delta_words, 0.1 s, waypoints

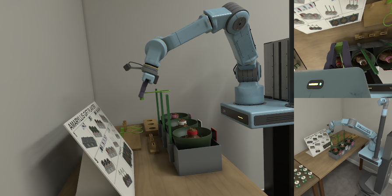R -32 82 796, -42 91 -3, -8 0 100, 15. Base. Camera 369, -1 12 99, 100 9 0

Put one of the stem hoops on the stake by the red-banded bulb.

R right 58 up 33 near 37 cw 1 tipleft 1 close 15 B500501500
